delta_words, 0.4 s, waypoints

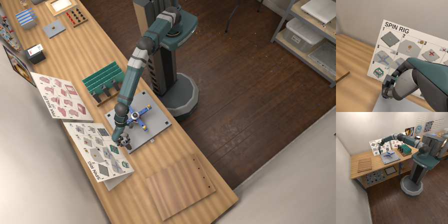R -341 1141 334, 32 91 -27, -83 13 -54, 13, tips 15 26 124, 15 64 125, 7 44 63. Base. Camera 2100, -7 90 42, 100 8 0

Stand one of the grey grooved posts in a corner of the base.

R down 15 tipaway 0 close 13t501513497i502486496m500500500 B500500500
